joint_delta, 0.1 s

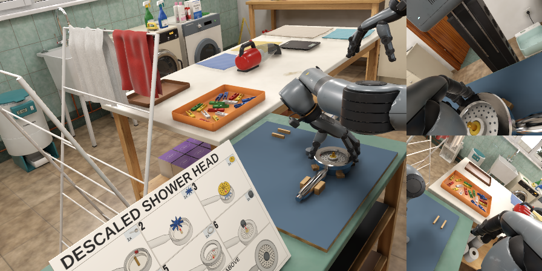R joints 98 52 -61 121 76 -97 88, 505 11 314, 0 0 -100, 100 0 0, 96, tips 17 -13 122, 29 106 123, 6 107 125, -18 107 121. L joints 80 60 -81 89 132 -89 -109, 513 177 51, 0 -5 -100, 85 52 -3, 96, tips 17 13 122, 29 -110 122, 6 -110 123, -18 -104 121. Torso joints 624. Base. Camera 40 1001 633, 71 -54 -46, -65 -75 -13

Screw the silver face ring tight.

R501500501500501500500500 L513433498468442381346495t500483504i499512504m500506501r500500500 B500500500
